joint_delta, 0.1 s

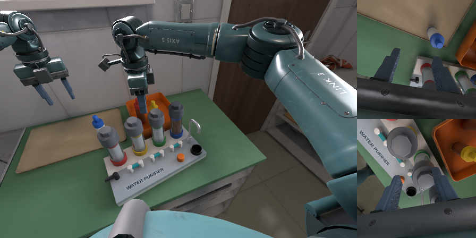R joints 101 9 -96 69 -78 90 152, 524 -7 1055, 0 1 -100, 100 -5 0, 51. L joints 102 27 -102 51 -77 92 40, 613 256 1064, 0 0 -100, 31 -95 0, 54. Torso joints 425. Base. Camera 110 -21 1358, 71 -18 -68, -25 -97 0

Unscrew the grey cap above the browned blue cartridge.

R497569491517497499522500 B500500500
